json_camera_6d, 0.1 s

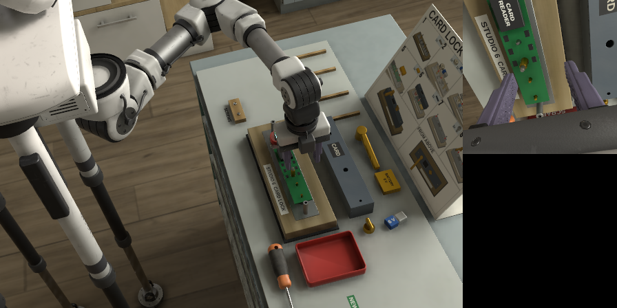R 159 13 1318, 10 62 77, 97 -25 7, 56. Base. Camera 2013, -10 -63 -77
{"arm": {"position": [0.159, 0.013, 1.318], "rotation": [-0.237, -0.741, 0.629, 0.966, -0.248, 0.071], "gripper": 0.056}, "base": [0.000, 0.000, 0.000]}

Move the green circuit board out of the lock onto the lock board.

{"arm": {"position": [0.139, 0.014, 1.317], "rotation": [-0.238, -0.741, 0.629, 0.967, -0.243, 0.079], "gripper": 0.056}, "base": [0.000, 0.000, 0.000]}
